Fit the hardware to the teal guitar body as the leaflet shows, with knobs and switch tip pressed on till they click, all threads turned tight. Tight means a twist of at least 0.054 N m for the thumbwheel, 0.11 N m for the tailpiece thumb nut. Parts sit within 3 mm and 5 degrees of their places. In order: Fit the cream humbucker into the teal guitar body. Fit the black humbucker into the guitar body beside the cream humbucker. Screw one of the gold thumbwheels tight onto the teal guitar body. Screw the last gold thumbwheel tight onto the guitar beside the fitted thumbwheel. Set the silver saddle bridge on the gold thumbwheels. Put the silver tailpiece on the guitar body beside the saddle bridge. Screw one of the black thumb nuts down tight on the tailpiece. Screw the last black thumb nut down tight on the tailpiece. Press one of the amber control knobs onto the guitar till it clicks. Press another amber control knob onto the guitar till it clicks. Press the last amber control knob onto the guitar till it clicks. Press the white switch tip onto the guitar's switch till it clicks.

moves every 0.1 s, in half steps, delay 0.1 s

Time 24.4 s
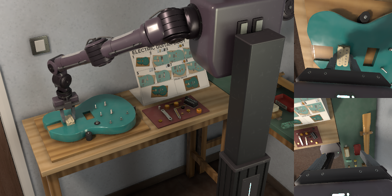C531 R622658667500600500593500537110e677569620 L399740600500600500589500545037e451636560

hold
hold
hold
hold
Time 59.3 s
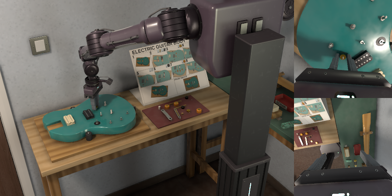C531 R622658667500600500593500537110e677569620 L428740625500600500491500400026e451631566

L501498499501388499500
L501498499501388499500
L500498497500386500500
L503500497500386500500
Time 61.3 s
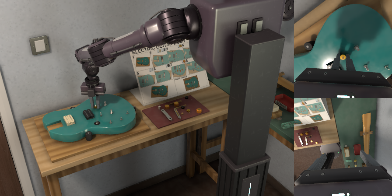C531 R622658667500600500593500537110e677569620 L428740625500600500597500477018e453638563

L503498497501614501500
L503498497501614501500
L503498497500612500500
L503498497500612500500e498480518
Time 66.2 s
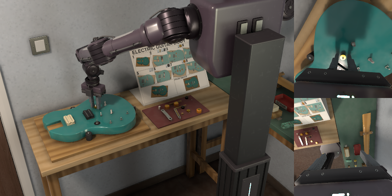C531 R622658667500600500593500537110e677569620 L428740625500600500597500475027e453638563

L501498496500388500500
L500498497500406500474
L501500499501450499500
L503498500501484499500
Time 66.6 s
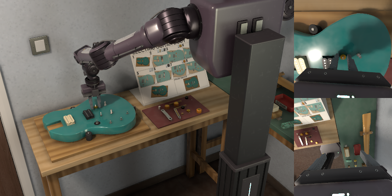C531 R622658667500600500593500537110e677569620 L428740625500600500588500547027e454641562

L501498499500498500500e500494508
hold
hold
L503498497500518500500
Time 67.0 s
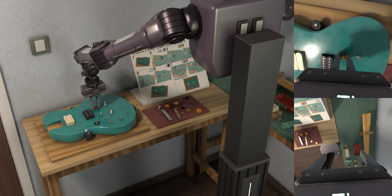C531 R622658667500600500593500537110e677569620 L428740625500600500587500549018e454641562

L503498497500562500500
L503498497500600500500
L503498497500612500500
L503498497500614500500
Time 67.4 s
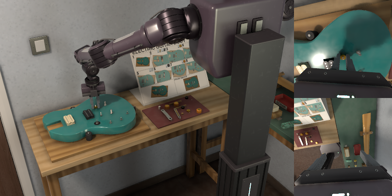C531 R622658667500600500593500537110e677569620 L428740625500600500600500509017e453639563

L503498497500614500500
L503498497500612500500
L503498497501614501500
L503498497501614501500
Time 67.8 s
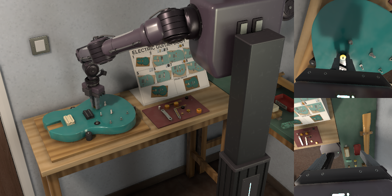C531 R622658667500600500593500537110e677569620 L428740625500600500571500430017e452636564

L503498497500612500500e498480518
L503498497500614500500
L503498497500614500500
L503498497500612500500
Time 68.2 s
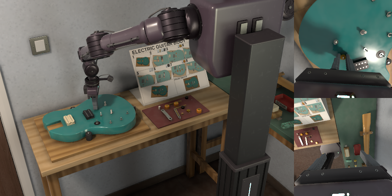C531 R622658667500600500593500537110e677569620 L428740625500600500481500402017e451631566

L503498497500612500500
L503498497500614500500
L503498497500614500500
L503498497500614500500
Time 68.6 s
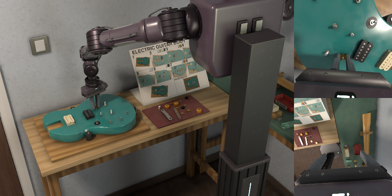C531 R622658667500600500593500537110e677569620 L428740625500600500419500441017e451628568

L503498497500614500500
L503498497500614500500
L503498497500612500500
L503498497500612500500e504478524
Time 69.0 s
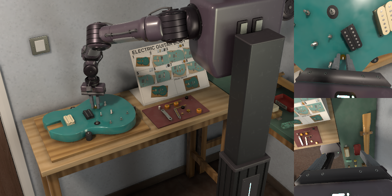C531 R622658667500600500593500537110e677569620 L428740625500600500406500534017e450623571

L503498497500614500500
L503498497500596500500
L503498497500550500500
L503498497500514500500
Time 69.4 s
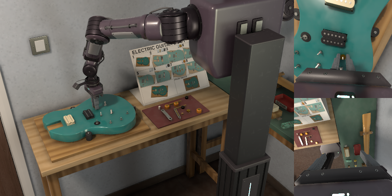C531 R622658667500600500593500537110e677570620 L428740625500600500454500589017e451619574

hold
hold
L503498497500498500510
L503498497500498500509
hold
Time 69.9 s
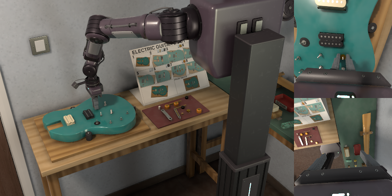C531 R622658667500600500593500537110e677570620 L428740625500600500457500590017e451619574

hold
hold
hold
L500498500501482501500
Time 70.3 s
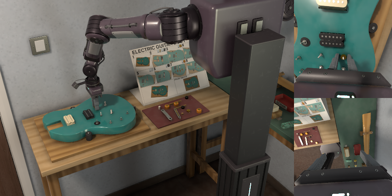C531 R622658667500600500593500537110e677570620 L428740625500600500456500590026e451619574

L500498500501438501500
L501498499500402500500
L501498496500388500500
L501498496500386500500
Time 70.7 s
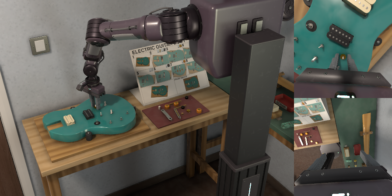C531 R622658667500600500593500537110e677570620 L428740625500600500411500546026e450622571

L500498497501386499500
L500498497500386500500
L501498499500388500500
L503500500500388500500
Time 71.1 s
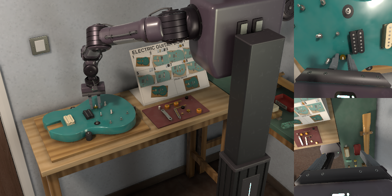C531 R622658667500600500593500537110e677570620 L428740625500600500408500462026e450627568

L501498496500386500500
L503498497500388500500
L501498499500388500500
L501498499500388500500
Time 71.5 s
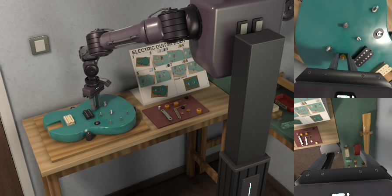C531 R622658667500600500593500537110e677570620 L428740625500600500469500405026e451631566

L501498499500388500500
L503500497500386500500e507512502
L503500497500386500500
L501498499500386500500
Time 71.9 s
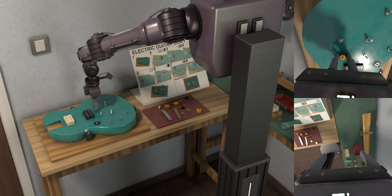C531 R622658667500600500593500537110e677569620 L428740625500600500543500410026e451634565

L503498497500388500500
L501498499500388500500
L501498499500386500500
L501498499500386500500
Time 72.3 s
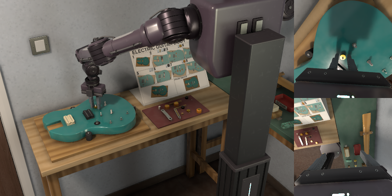C531 R622658667500600500593500537110e677569620 L428740625500600500599500486026e453638563

L501498496500388500500
L503498497500406500474
L501498499500448500500
hold
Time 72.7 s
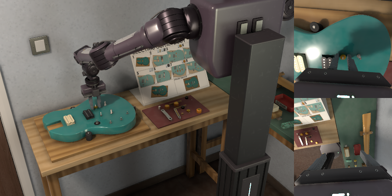C531 R622658667500600500593500537110e677569620 L428740625500600500588500547026e454641562

hold
hold
hold
L501498499501518501500
L501498499501562501500
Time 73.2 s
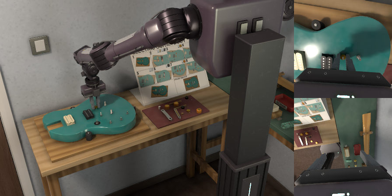C531 R622658667500600500593500537110e677569620 L428740625500600500587500549017e454641563

L501498499500598500500
L501498499500612500500e494480514
L503498497500614500500
L503498497500612500500
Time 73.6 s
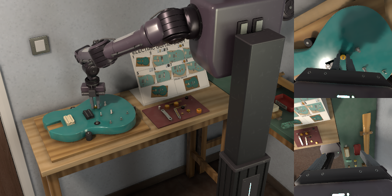C531 R622658667500600500593500537110e677569620 L428740625500600500597500476017e453637564

L503498497500614500500
L503498497500614500500
L503498497500614500500
L503498497500614500500
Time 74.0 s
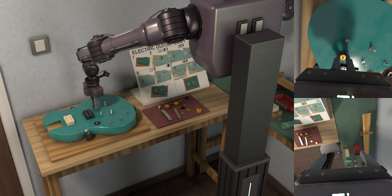C531 R622658667500600500593500537110e677569620 L428740625500600500545500411017e452634565

L503498497500612500500
L503498497500612500500
L503498497500614500500e500480517
L503498497500614500500
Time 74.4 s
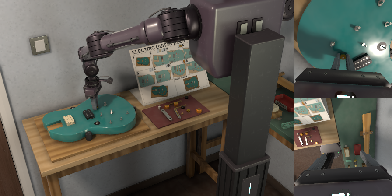C531 R622658667500600500593500537110e677570620 L428740625500600500461500408017e451630567

L503498497500612500500
L503498497500612500500
L503498497500614500500
L503498497500614500500
